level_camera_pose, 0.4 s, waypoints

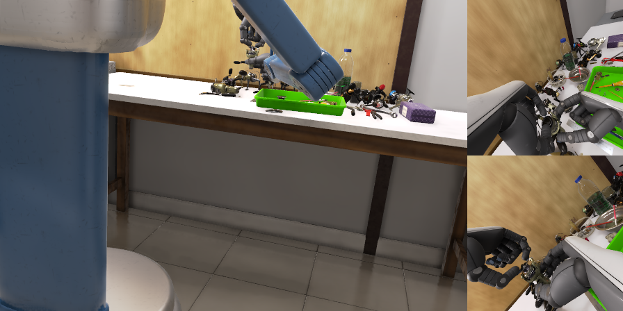R 94 148 1937, -68 11 72, 73 9 67, 23, tips 21 43 176, 33 87 178, 9 88 177, -15 61 79, -31 59 72. L 87 90 1955, 1 99 -14, -70 -9 -71, 10, tips 22 -44 155, 28 -88 157, 9 -63 106, -14 -58 95, -30 -56 85. Camera 1040, 2 28 96, 100 -8 0
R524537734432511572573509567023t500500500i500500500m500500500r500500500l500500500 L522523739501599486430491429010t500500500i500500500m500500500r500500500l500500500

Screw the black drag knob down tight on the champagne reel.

R524537734432511573573509567008t505534488i497478491m500487495l501499500 L522522739501599486430491429016t502504500i497495499m500501500l500500499
